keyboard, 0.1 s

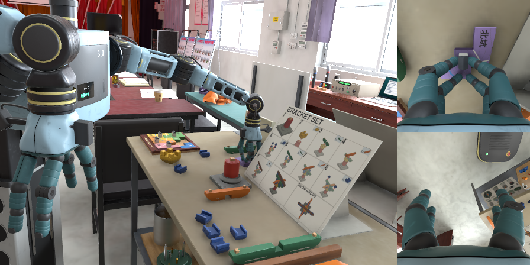R -186 246 439, 0 100 0, 19 0 98, 112, tips 19 -66 131, 19 66 131, -19 66 131, -19 -66 131. L 227 472 1262, 0 100 0, 43 0 -90, 12, tips 18 13 131, 19 -15 131, -19 -10 131, -19 12 131. Base. Camera 503, 2 29 96, 100 -6 0

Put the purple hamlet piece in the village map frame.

L> x12 thumb 0 -7 -4 index 0 10 -8 middle 0 9 -7 ring 0 -10 -7
